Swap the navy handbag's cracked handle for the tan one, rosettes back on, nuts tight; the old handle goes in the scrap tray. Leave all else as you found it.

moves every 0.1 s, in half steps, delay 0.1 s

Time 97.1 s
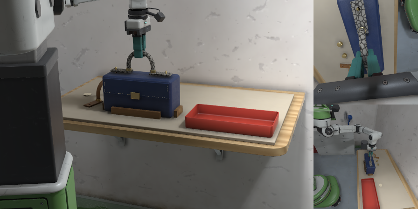C519 R483596659500600500462500407014e401547655

R518446488500554500500
R541460476500582500500
R563482464500600500500e564480514
R582502455500606500500e583488514
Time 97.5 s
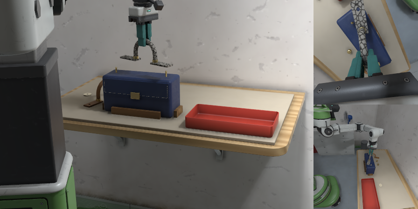C519 R487587656500600500432500427014e406540657

R592514448500606500500e598498509
R597522446500606500500e601508504
R597526446501604498500e601506497
R597528446501604498500e599506492
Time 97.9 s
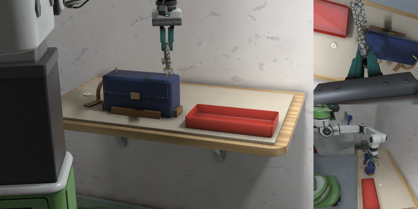C519 R509590645500600500400500506014e425539659

R596526443501604498500e604504486
R596526443500604500500e600506480
R597524446500604500500e603504472
R597526446501604498500e599506466
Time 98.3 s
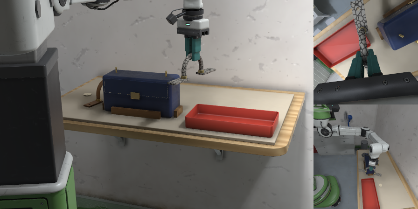C519 R530596633500600500432500574014e447541656

R594528447501602498500e597506461
R587524450501596498500e587504459
R575522456501586498500e576506459
R560522467501572498500e559508464
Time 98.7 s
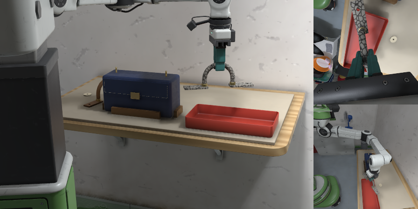C519 R549601622500600500499500600014e468542648

R545522476500558500500e543510471
R523520486500538500500e522510483
R507518494501520498500e507510494
R500512500501508498500e500506500
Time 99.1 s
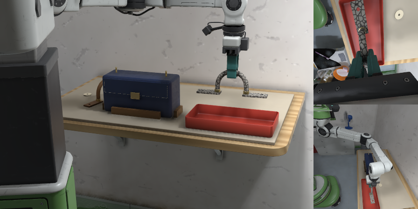C519 R557606617500600500535500594014e478543641

hold
hold
hold
R502516501
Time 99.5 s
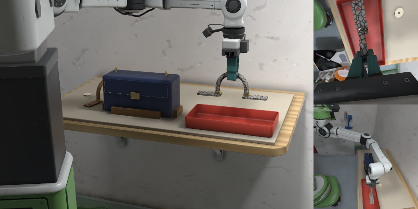C519 R557607617500600500537500593014e478544641

R504534502
R502550501
R502560501
R500566500e501530492
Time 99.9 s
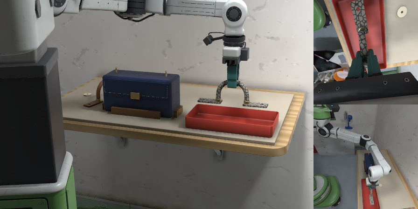C519 R558615617500600500537500593014e478548640

R500562500
R500552500500500500500
R500542500
R500528500
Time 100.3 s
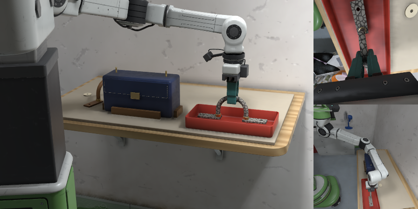C519 R558628617500600500537500593014e479555638

R500518500500500500526
hold
R498502499
hold
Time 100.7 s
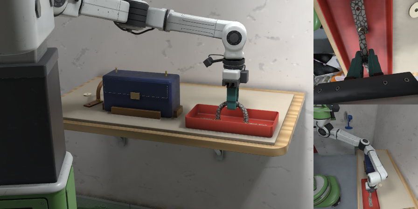C519 R558632617500600500537500593021e479557637

R500500500
hold
hold
hold
R500478500
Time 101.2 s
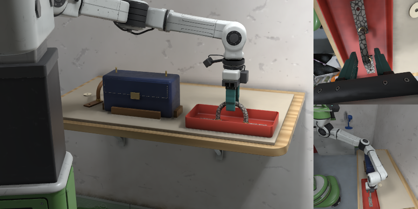C519 R558632617500600500537500593040e479557637

R500454500500498500500
R497430503500492500500e496460516
R489416506500482500500e489452521
R472408519500474500500e471450531
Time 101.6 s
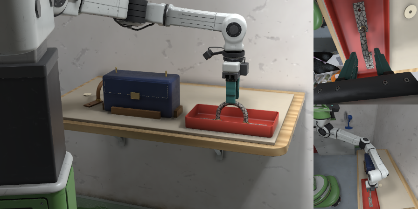C519 R557623618500600500534500594040e478553639

R453416534499470502500
R431438549500470500500
R419464557500472500500
R412484563499474502500e406494542
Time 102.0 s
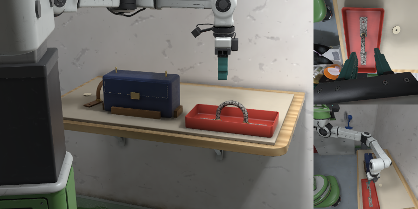C519 R548606624500600501514499599040e468544647

R410494564497474501500e404496537
R407498565500476500500
R409498566500476500500
R409496566499476502500
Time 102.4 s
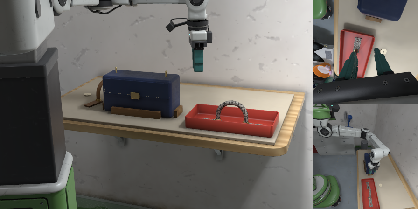C519 R529604638501600500495500600040e447544655

R409498566499476502500e403494513
R410498564500476500500
R410496564500476500500
R409496566499476502500
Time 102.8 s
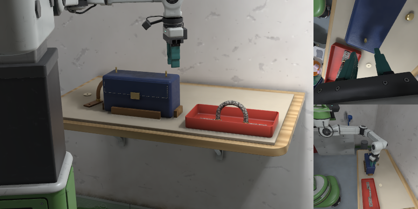C519 R509604652501600500477500597040e426543658

R409498566499476502500
R410498564500476500500e416496488
R410498564500476500500e419490485
R409498566502478501500
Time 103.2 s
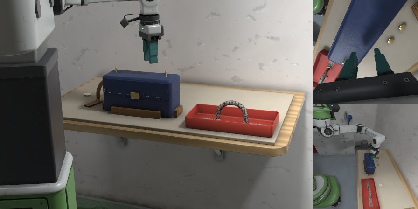C519 R490603666501600500460501592040e407544657

R409498566502478501500
R409496566500476500500
R410498564499476502500
R410502564499474502500e451492481
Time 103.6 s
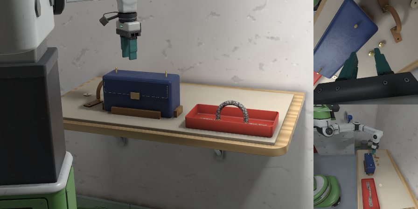C519 R470603680501600500445500583040e392543652

R412512563500474500500
R424534555500472500500
R443560541502472501500
R469572522502476501500
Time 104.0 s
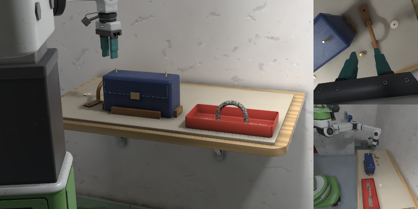C519 R452606693500600499430501571040e383544648

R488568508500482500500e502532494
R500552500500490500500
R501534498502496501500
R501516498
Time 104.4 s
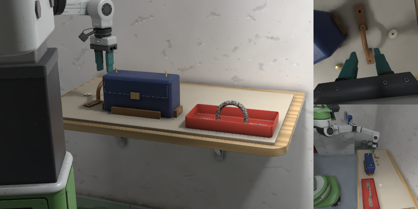C519 R448620696500600500421501561040e382551647

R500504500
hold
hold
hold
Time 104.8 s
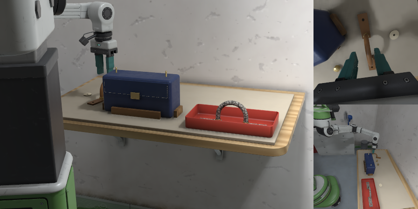C519 R448622696500600500420500560040e382553647

hold
R507494514
R513488530
R522484546
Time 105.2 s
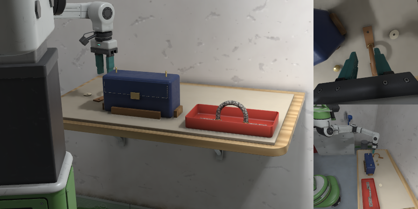C519 R448622697500600500420500560040e383552647

R525482554500498500500
R525492550
R518506538
R510514522
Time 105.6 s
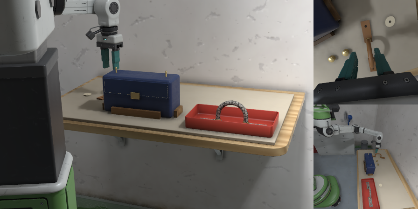C519 R453619707500600500420500560040e393551652

R504516506
R498510499
hold
hold
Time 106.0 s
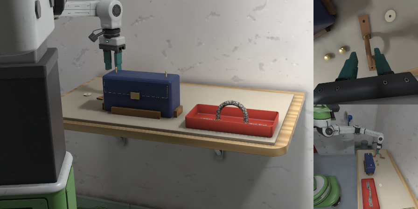C519 R454622710500600500420500560040e396552652

hold
R506490511
R511484524
R517486531
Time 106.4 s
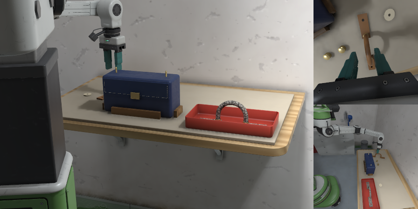C519 R455621712500600500420500560040e397552653

R515496530
R509506519e524496506
R502514505e508500501
R500510500
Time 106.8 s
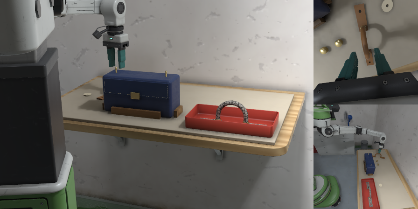C519 R457621717500600500420500560040e404551655

hold
R500500500
hold
R500502500
R500516500
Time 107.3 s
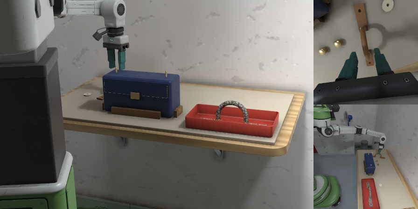C519 R457622717500600500420500560040e404551655

R500532500
R501540498
R501538498
R500530500
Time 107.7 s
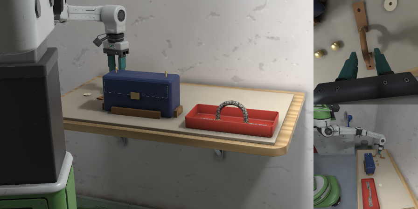C519 R458629717500600500420500560040e405554654

R500522500500500500460
hold
hold
R500498500
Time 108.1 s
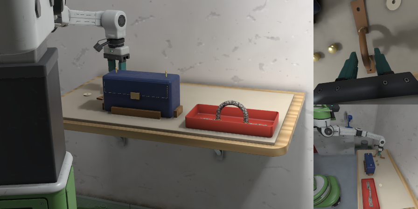C519 R458633717500600500420500560040e407557654

hold
hold
hold
hold
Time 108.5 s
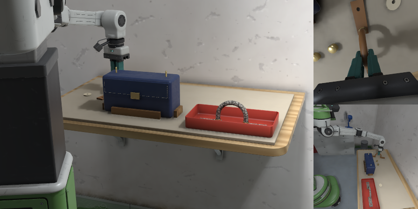C519 R457633717500600500420500560014e407557654

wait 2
R500482500500504500500
R501460498500510500500
R502434494500524500500e482462506
R504418486500540500500e474452504
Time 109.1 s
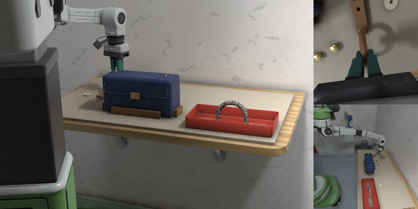C519 R458629717500600500422500562014e405555654

R510408472500550500500e471450503
R516410457500554500500e470454500
R523420440497556501500e469460496
R529432427497556501500e474468495
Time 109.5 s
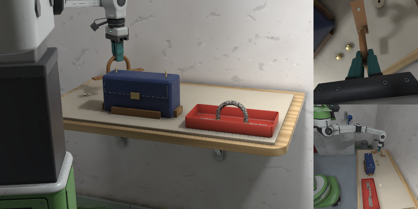C519 R460611711500600501447500585014e399545655

R533442418500554500500e479472498
R535450413500550500500e482472497
R536454411498548499500
R538454412498550499500
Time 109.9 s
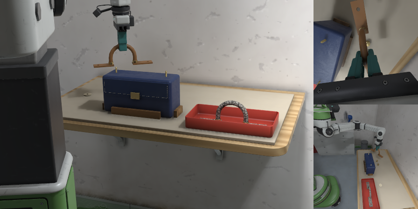C519 R465599697500600501480499598014e394539654

R535460413498548499500
R533462418498546499500
R529472432500540500500e507484503
R522484448500532500500e510486507
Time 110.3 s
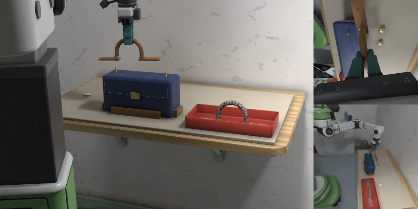C519 R473589676500600500520500598014e394535654

R513502471498522499500
R504514491498512499500
R501512498
hold
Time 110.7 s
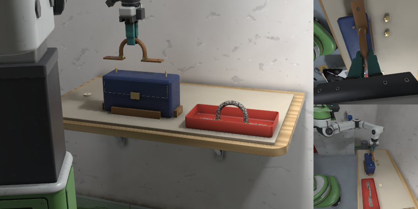C519 R476588669501600500536500593014e395535654

hold
hold
R509500484
R520500467
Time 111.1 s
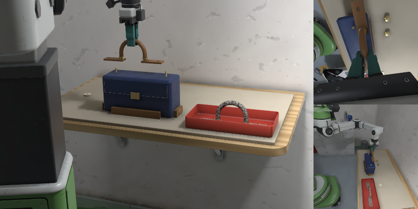C519 R477589669501600500537500593014e395535654

R528502455501500503500
R528504455
R520510467
R512516483e510508502
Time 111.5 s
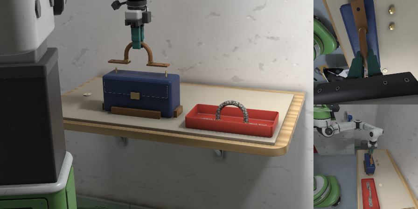C519 R482590660499600500537500593014e399536656

R504518495e500508500
R501518498e500504500
R500520500
R500520500
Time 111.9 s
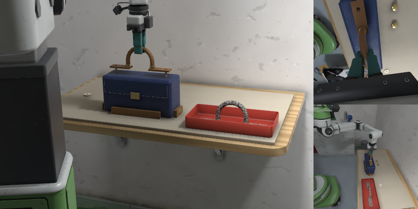C519 R483595659500600500537500593014e401537656

R500520500
R500520500
R500514500
hold
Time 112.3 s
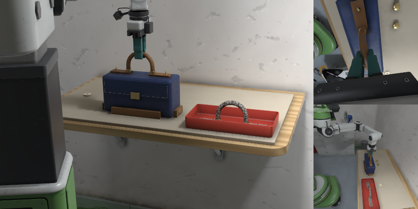C519 R483599659500600500537500593014e401540656

hold
R500500500500500500526
hold
hold
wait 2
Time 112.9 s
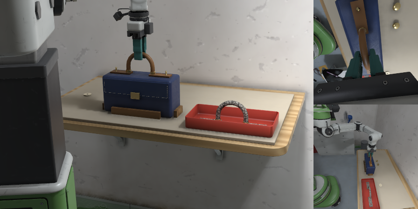C519 R483599659500600500537500593021e401540656

hold
hold
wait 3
R500480500
R503462499500498500505
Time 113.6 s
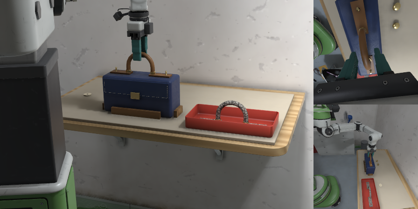C519 R483599659500600500537500593040e401540656

R520452498500496500500
R545458497500494500500
R573486496500492500500e570486515
R588520496500492500500e586506513
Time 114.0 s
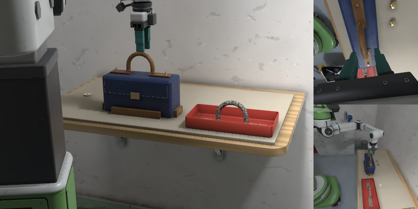C519 R488590659500600500534500594043e405536657

R596542495500494500500e596518508
R596550495501494498500
R594552494501494498500
R593550496500494500500
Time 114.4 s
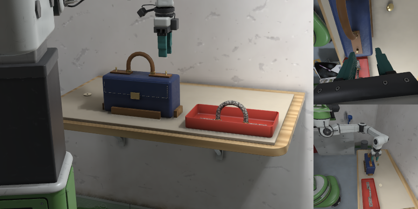C519 R507597658500600500529500596045e425539659

R593550496500494500500e595524486
R593552496503492499500e593522481
R593552496503492499500e593522475
R594552494501494498500e594526468
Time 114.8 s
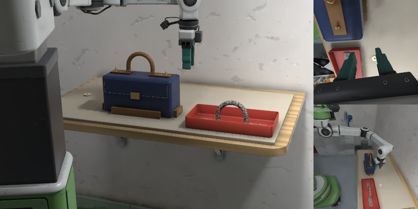C519 R527608657499600500525500597045e445544656

R591554495501494498500e593528461
R584560497501494498500e591530456
R573568496501494498500
R557576498501494498500
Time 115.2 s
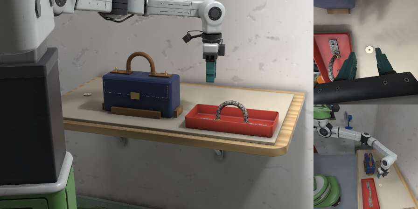C519 R546620656499600500520501598045e465550648

R532576501501494498500
R510568502503496499500
R499550502
R500530500500498500500
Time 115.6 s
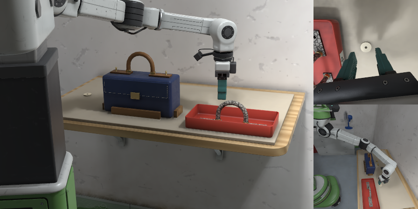C519 R554636656500600500516500599045e476558639

R500514500
hold
hold
hold
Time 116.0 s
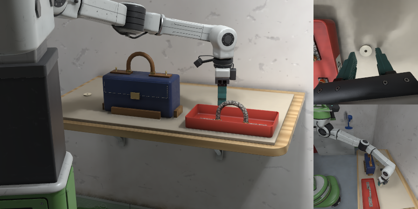C519 R554640656500600500515500599045e476561638

R500514500
R500530500
R501532498
R501522498501500498460
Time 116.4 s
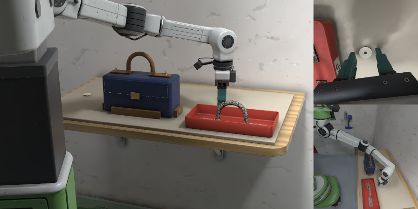C519 R554644656499600500515500599045e477562637

R500512500501500498460
R499504502500500500460
hold
hold
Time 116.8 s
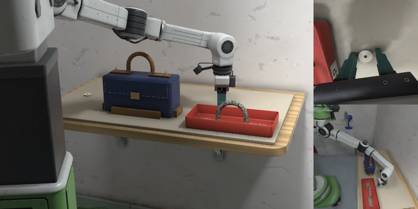C519 R554647656500600500515500599045e478564636

R500500500500500500463
hold
hold
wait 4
R494480498500502500500
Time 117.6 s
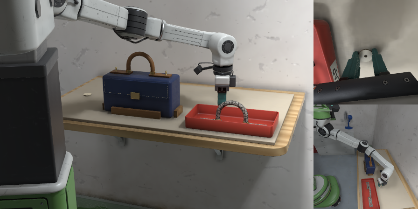C519 R554647656500600500515500599031e478564635

R484456497500504500500e473474532
R462434497500510500500
R440424494500514500500
R425418492500514500500
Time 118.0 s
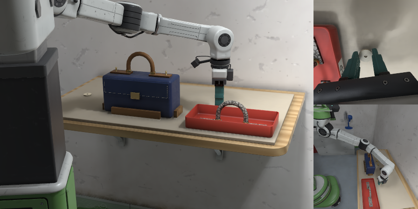C519 R550639655500600500519500598031e471559642

R421416490499514502500
R420416490497516501500e415458542
R419418492497516501500e415454536
R417418491499514502500e416454529
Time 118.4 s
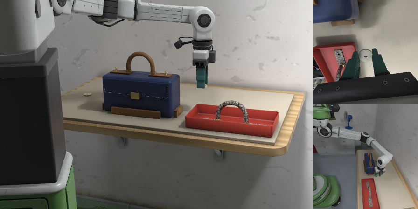C519 R534621653501600500530499596031e452552653

R420418490499514502500e421454523
R420418490499516502500e423456517
R421422490499516502500e425458512
R430436492497514501500e430466507
